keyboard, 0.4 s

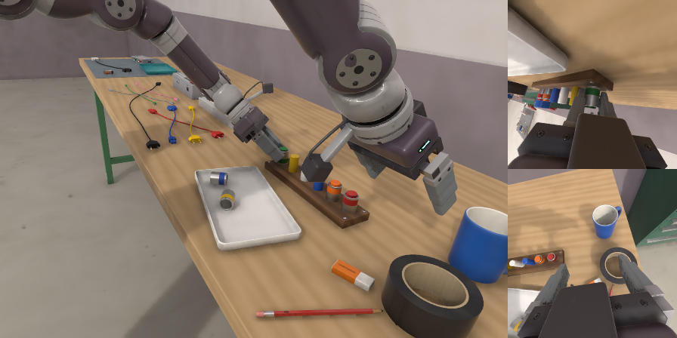R 216 198 385, 57 75 32, 50 -1 -86, 94. L 83 324 750, 74 65 -20, 26 0 97, 27. Camera 369, 3 45 89, 100 -7 0

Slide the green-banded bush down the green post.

L> d1 z15
